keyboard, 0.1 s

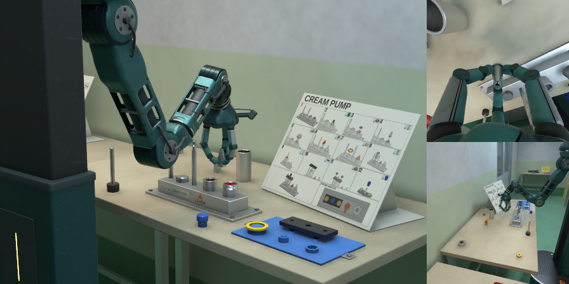R 21 452 1820, 0 100 1, -31 1 -95, 17, tips 0 -18 152, 14 8 153, -13 8 152. Base. Camera 1397, 0 22 98, 100 0 0

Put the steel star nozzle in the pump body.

> d5 r4 s23 e2 x14
